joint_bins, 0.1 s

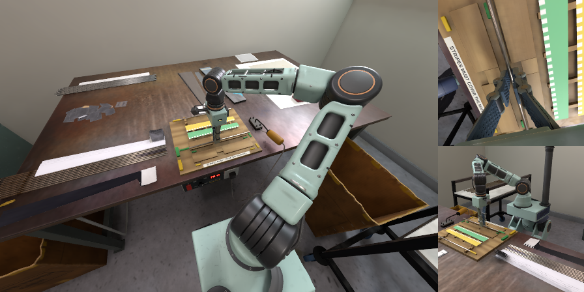R joints 64 62 93 116 -63 80 138, 447 -23 859, 1 0 -100, 100 3 1, 8. Torso joints 236. Base. Head -18 50. Camera -7 111 1368, 61 -20 -77, -31 -95 0

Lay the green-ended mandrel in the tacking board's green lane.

128 128 127 129 127 127 128 0 128 128 128 128 128 128
